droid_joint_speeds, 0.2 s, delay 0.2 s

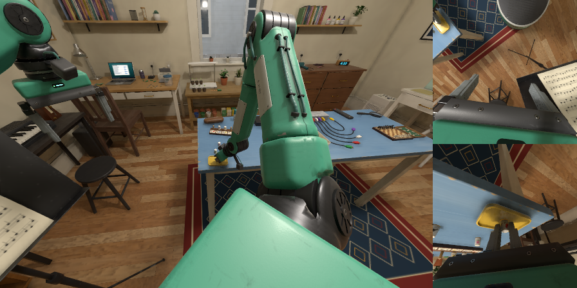R joints -42 140 -27 126 151 30 -12, 442 -507 29, 56 -8 -83, 12 99 -2, 17. L joints 102 -2 -67 69 94 -115 74, 566 -95 393, 0 0 -100, 0 100 0, 110. Torso joints 570. Camera 99 -61 594, 48 -60 -64, -78 -63 0

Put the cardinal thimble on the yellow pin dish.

[0.01, -0.02, 0.00, -0.01, -0.02, -0.02, 0.01, 0.87, 0.00, 0.00, 0.00, 0.00, 0.00, 0.00, 0.00, 0.00, 0.000]
